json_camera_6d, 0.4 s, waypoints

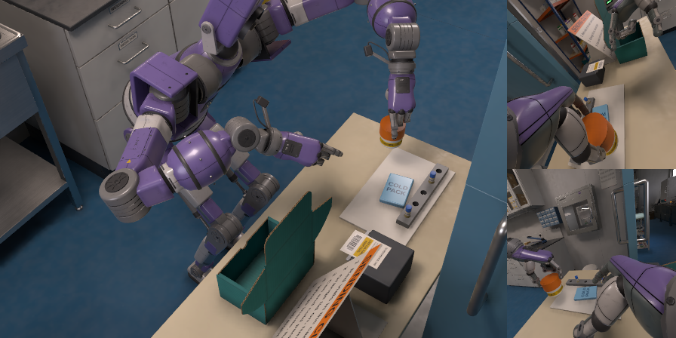R 164 -53 1519, 52 1 85, 80 35 -49, 55, tips 15 -1 124, 15 94 126, 6 44 74, -10 40 66. L 355 -112 1611, 6 67 74, 4 -74 67, 37, tips 15 -11 124, 14 -82 125, 6 -45 63, -10 -43 56. Base. Camera 1275, -6 -68 -73
{"right": {"position": [0.164, -0.053, 1.519], "rotation": [0.305, -0.937, -0.172, 0.797, 0.350, -0.492], "gripper": 0.055, "thumb": [0.015, -0.001, 0.124], "index": [0.015, 0.094, 0.126], "middle": [0.006, 0.044, 0.074], "ring": [-0.010, 0.040, 0.066]}, "left": {"position": [0.355, -0.112, 1.611], "rotation": [-0.997, 0.010, 0.072, 0.041, -0.742, 0.669], "gripper": 0.037, "thumb": [0.015, -0.011, 0.124], "index": [0.014, -0.082, 0.125], "middle": [0.006, -0.045, 0.063], "ring": [-0.010, -0.043, 0.056]}, "base": [0.000, 0.000, 0.000]}

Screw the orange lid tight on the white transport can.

{"right": {"position": [0.204, -0.066, 1.556], "rotation": [0.202, -0.861, -0.466, 0.725, 0.452, -0.521], "gripper": 0.055, "thumb": [0.015, -0.001, 0.124], "index": [0.015, 0.094, 0.126], "middle": [0.006, 0.044, 0.074], "ring": [-0.010, 0.040, 0.066]}, "left": {"position": [0.317, -0.124, 1.596], "rotation": [-0.786, 0.485, -0.383, -0.616, -0.560, 0.554], "gripper": 0.022, "thumb": [0.017, -0.045, 0.116], "index": [0.018, -0.048, 0.117], "middle": [0.006, -0.045, 0.063], "ring": [-0.010, -0.043, 0.056]}, "base": [0.000, 0.000, 0.000]}
